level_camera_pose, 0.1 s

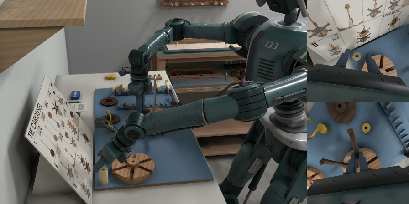R -47 667 1297, 3 100 -1, 39 0 92, 11. L -151 669 927, -52 80 30, 51 1 86, 48. Base. Camera 756, 0 44 90, 100 -1 0
R488667574503600499539500592011 L462667482448580530551501586048 B500500500

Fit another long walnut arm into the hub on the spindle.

R488668574504600499537500593000
